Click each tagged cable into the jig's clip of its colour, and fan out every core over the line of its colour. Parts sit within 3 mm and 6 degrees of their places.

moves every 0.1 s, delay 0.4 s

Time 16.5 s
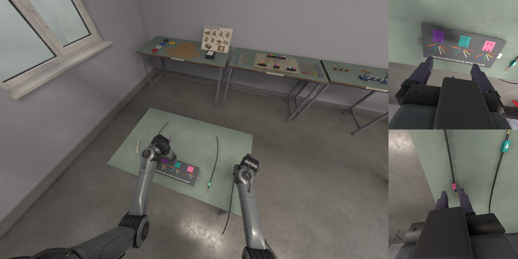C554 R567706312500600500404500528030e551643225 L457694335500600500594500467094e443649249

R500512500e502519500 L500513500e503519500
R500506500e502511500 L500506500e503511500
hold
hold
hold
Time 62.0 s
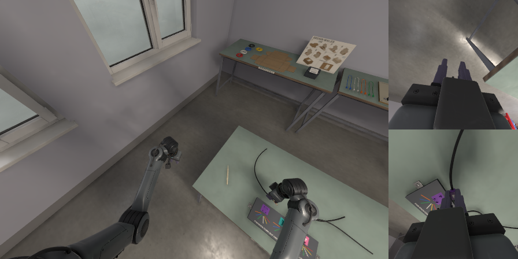C554 R605701284500600500587500550012e559649213 L468701336500600500595500468030e443649252

R494500485500535500500
R494500485500535500500
R494503486500533500500
R495509487500529500500
R497512491500520500500
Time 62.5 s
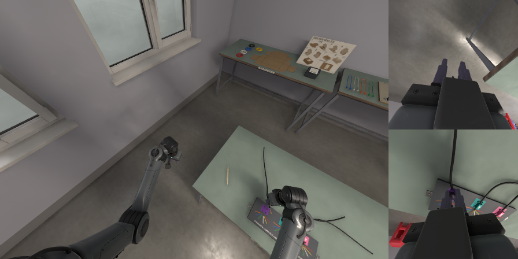C554 R602701277500600500600500491012e553652204 L468701336500600500595500468030e443649252

R499511496500509500500
R500508500
R500504501500500500500
hold
hold
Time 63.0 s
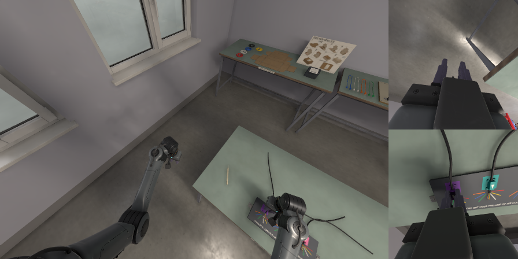C554 R599705269500600500578500438012e550653195 L468701336500600500595500468030e443649252

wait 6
R499502499
R499504499500501500500
R499505499
R500505500
R501505500
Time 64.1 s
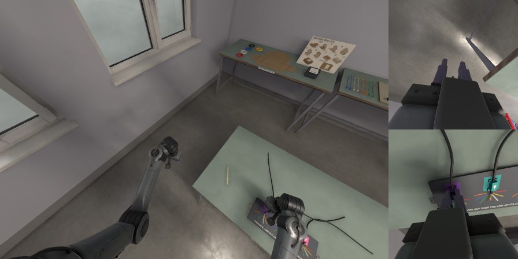C554 R599706270500600500578500437012e550653194 L468701336500600500595500468030e443649252

R501505500
hold
hold
R499506498
R498510497
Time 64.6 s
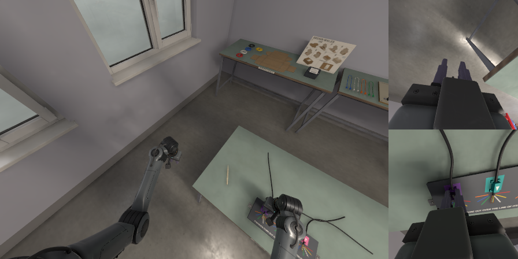C554 R599709269500600500577500437012e550653194 L468701336500600500595500468030e442649252

R497513496
R497515495
R496516495
R497515495
R497511496
R498507498
